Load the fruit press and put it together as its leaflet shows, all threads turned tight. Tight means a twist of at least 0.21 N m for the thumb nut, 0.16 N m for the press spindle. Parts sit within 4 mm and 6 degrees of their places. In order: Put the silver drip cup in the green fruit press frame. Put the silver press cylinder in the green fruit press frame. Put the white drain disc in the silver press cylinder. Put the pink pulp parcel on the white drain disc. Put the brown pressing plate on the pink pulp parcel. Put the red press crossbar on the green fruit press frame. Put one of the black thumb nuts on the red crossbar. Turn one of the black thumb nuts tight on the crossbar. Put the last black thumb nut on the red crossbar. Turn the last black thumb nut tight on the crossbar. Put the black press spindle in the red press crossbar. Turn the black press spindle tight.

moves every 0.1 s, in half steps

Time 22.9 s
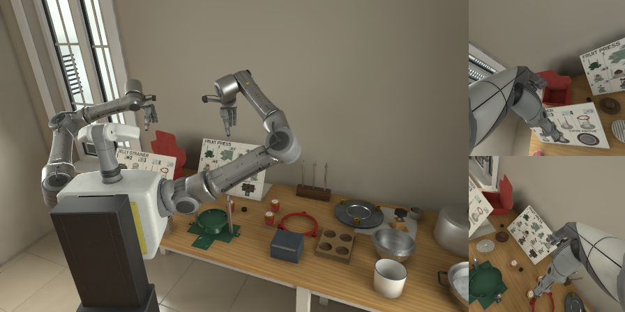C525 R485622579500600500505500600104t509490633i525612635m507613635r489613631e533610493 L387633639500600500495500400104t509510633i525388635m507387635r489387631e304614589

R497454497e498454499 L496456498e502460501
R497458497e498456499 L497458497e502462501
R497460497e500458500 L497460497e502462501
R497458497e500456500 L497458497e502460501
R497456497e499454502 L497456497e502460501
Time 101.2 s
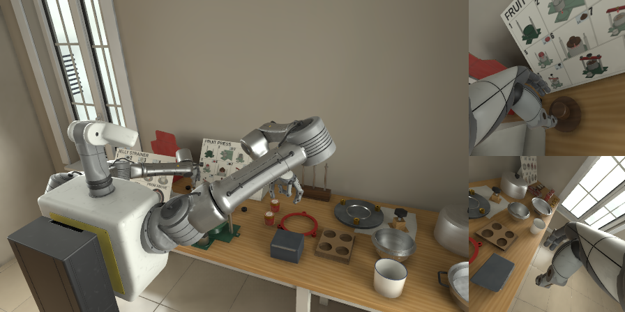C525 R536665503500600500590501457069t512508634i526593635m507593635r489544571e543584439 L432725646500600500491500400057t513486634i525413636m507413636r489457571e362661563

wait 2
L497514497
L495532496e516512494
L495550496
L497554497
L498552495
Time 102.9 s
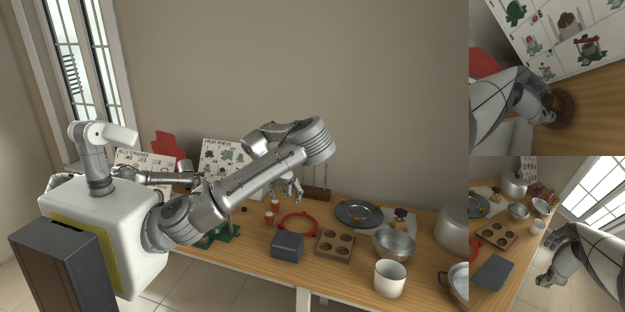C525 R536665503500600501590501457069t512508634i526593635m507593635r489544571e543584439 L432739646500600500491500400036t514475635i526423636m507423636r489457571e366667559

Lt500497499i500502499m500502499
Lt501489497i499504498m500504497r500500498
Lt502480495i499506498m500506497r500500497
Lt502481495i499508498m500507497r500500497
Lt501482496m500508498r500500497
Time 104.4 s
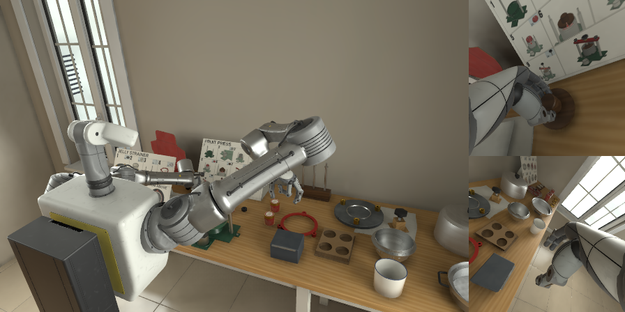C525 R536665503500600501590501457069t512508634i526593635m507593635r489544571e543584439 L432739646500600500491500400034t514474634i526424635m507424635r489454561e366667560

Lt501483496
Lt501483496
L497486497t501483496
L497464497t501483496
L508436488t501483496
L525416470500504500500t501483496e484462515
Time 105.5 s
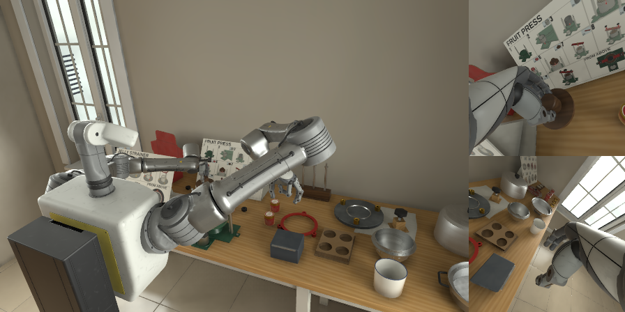C525 R536665503500600500590501457069t512508634i526593635m507593635r489544571e543584439 L448708627501600501486501401034t514474634i526424635m507425635r489453560e361655564

L558428401497508501500t502483496
L550440391497508501500t502483496
L540452382497508501500t502483496
L530468375497508501500t502483496
L522482369499508502500t502483496e512506497
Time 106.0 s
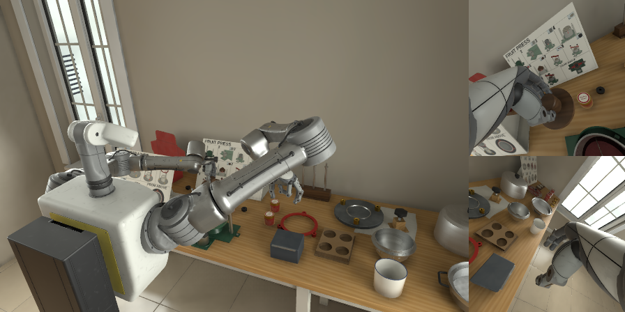C525 R536665503500600500590501457069t512508634i526593635m507593635r489544571e543584439 L459696599501600501479501402034t514474634i526424635m507424635r489453560e364652565

L511496369499506502500t502483496e511512496
L503506374497506501500t502483496e511518494
L496512388497506501500t502483496e510522493
L494512412t502483496
L496508441497504501500t502483496
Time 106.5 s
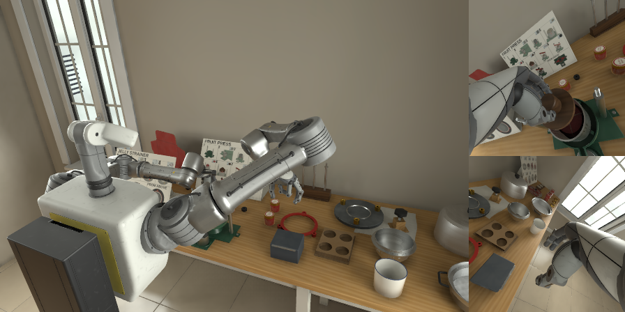C525 R536665503500600501590501457069t512508634i526593635m507593635r489544571e543584439 L460698572501600501475501403034t514474634i526424635m507425635r489453560e365656564

L497504472t502483496
Lt502483496
Lt502483496
Lt502483496
Lt502483496
L497500497t502483496
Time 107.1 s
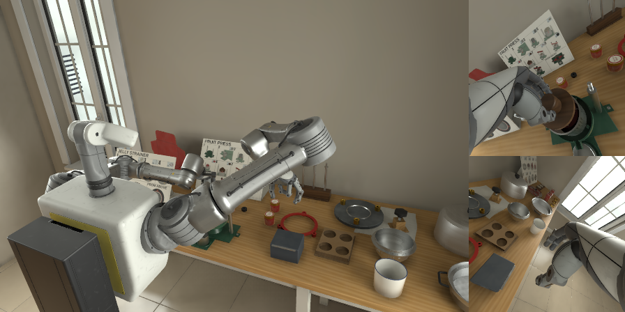C525 R536665503500600501590501457069t512508634i526593635m507593635r489544571e543584439 L460698570500600500474500403034t514474634i526424635m507424635r489453560e366657563

L495512496t502483496
L494524495t502483496
L495530498t502483496
L496528498t502483496
L496528498t502483496
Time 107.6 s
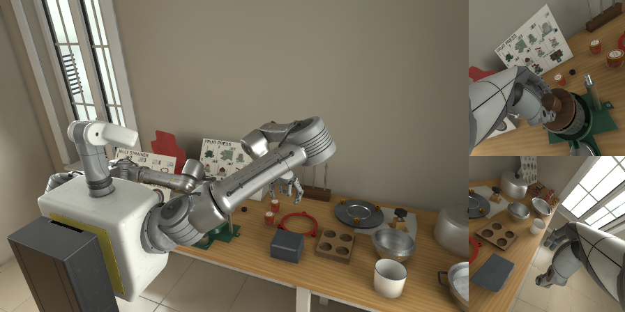C525 R536665503500600501590501457069t512508634i526593635m507593635r489544571e543584439 L460705569500600500474500403034t514474634i526424635m507424635r489453560e365660562

L497528497
L498528499
L498530499e502510496
L497526501
L498518499
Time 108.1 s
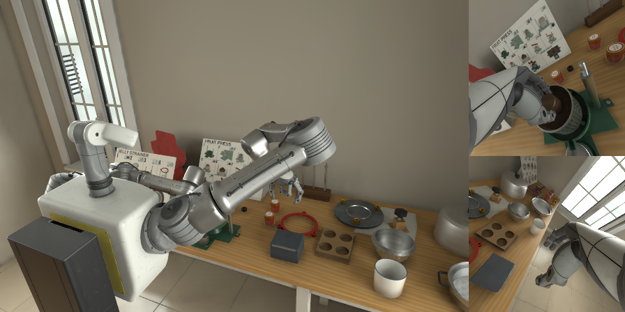C525 R536665503500600501590501457069t512508634i526593635m507593635r489544571e543584439 L460712570500600500474500403034t514474634i526424635m507424635r489453560e365664561

L498510499
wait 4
Lt501487498i499507499m500506499
Lt500496500i500502500m500502500
Lt500501500i500499500m500499500
hold
Li500499500
Lt500500499i500499500m500499500
Lt500502500i500497500m500497500
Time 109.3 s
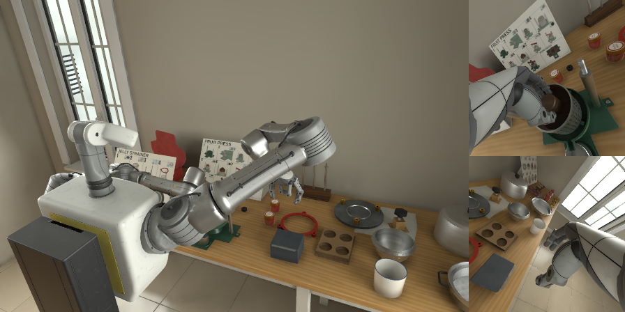C525 R536665503500600501590501457069t512508634i526593635m507593635r489544571e543584439 L460714569500600500474500403038t514477634i526422635m507423635r489453560e365665561

Lt499506500i500494500m500492500r500501503
Lt499506500m500494500r500501506
Lt499504500
Lt500501500r500501506
Lr500502505
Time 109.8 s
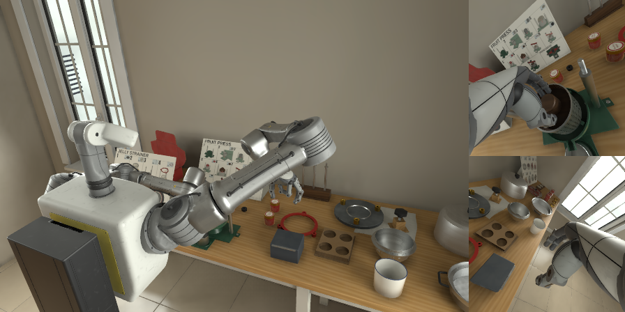C525 R536665503500600501590501457069t512508634i526593635m507593635r489544571e543584439 L460714569500600500474500403050t513482634i526416635m507416635r489455568e365665561

L496494498r500502504
L496476498
L496454500i499500500r500500501
L493428501t500495500i499503500m500503500
L486414507500502500500t500499500i500501500m500501500r500500501e493450516
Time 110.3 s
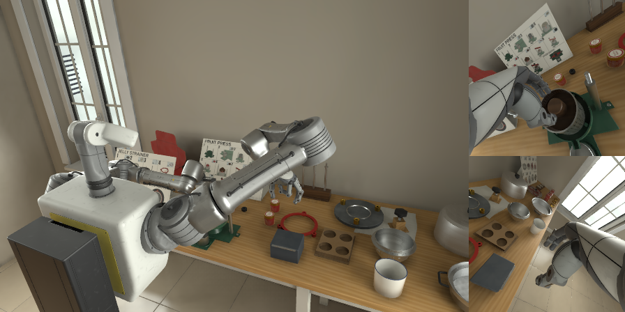C525 R536665503500600501590501457069t512508634i526593635m507593635r489544571e543584439 L459705570500600500474500403049t513481634i525417635m507417635r489456571e364661562

L463406518500504500500
L436410535500504500500
L410434549500504500500
L392464559499506502500e385468502
L384488561e378474493
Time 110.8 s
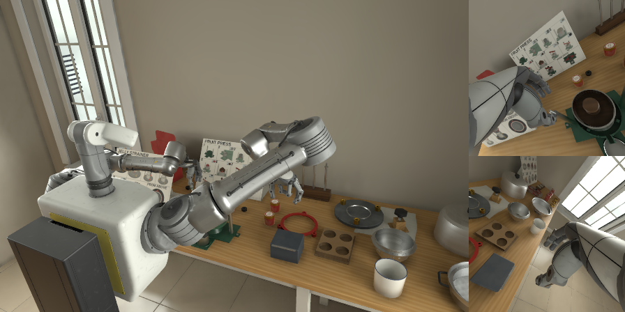C525 R536665503500600501590501457069t512508634i526593635m507593635r489544571e543584439 L440687581500600500469500405047t513481634i526417635m507417635r489456571e346649565

L384496561500504500500e376476483
L384506557500504500500
L382512552500504500500
L381522545500504500500
L379530539500504500500
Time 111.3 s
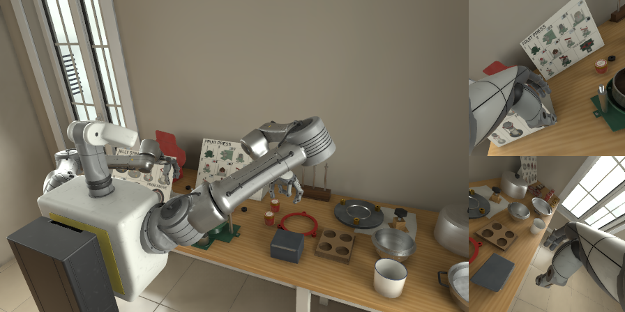C525 R536665503500600501590501457069t512508634i526593635m507593635r489544571e543584439 L413690594500600500466500406047t513481634i526417635m507417635r489456571e315644558

L378540530500504500500e397478446
Re497496507 L382546523500504500500
L384554513500504500500
L387558508500504500500
L387566501
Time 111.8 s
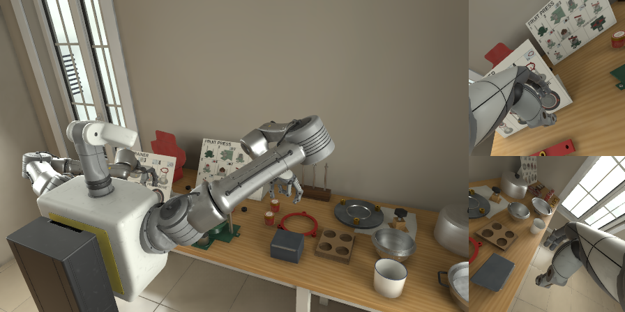C525 R536665503500600500590501457069t512508634i526593635m507593635r489544571e543583440 L383702599500600500462500407048t513481634i526417635m507417635r489456571e290639543

L392568497500504500500
L393572493
L395572494500504500500
L395572494500504500500
L400568494
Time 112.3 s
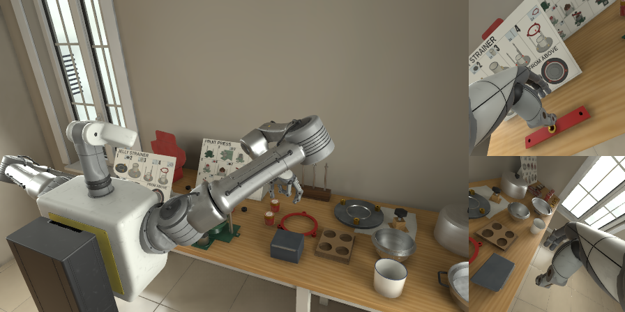C525 R536664503500600501590501457069t512508634i526593635m507593635r489544571e543583440 L355721599500600500459500409048t513481634i526417635m507417635r489456571e277635529

L413558493500502500500
L434544494500502500500
L462524496
hold
hold
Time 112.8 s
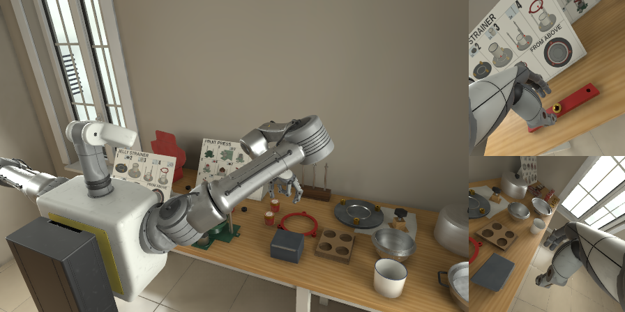C525 R536664503500600500590500457069t512508634i526593635m507593635r489544571e543583440 L341731598500600499458500409048t513481634i526417635m507417635r489456571e273635524

hold
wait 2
L502498496
L503498497
hold
hold
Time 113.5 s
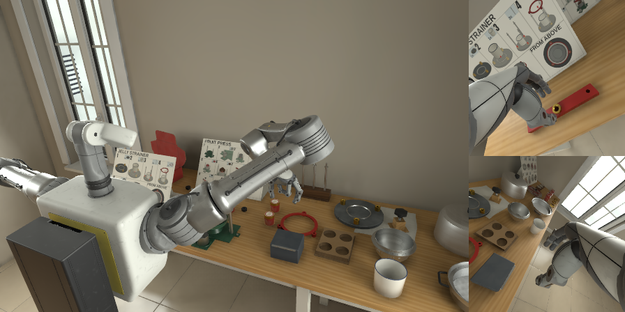C525 R536664503500600500590500457069t512508634i526593635m507593635r489544571e543583440 L342731598500600499458499409048t513481634i526417635m507417635r489456571e274636524

hold
L498506499
L497518501
L497536503502502501500
L497548503
L497548501
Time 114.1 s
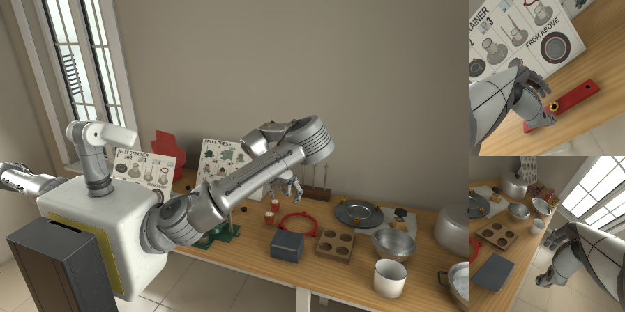C525 R536664503500600500590500457069t512508634i526593635m507593635r489544571e543583440 L341738599500600500457500410048t513481634i526417635m507417635r489456571e274642524

L501540498e507536503
L502530496e507530503
L501522498e505522502
L499514497e504514502
hold
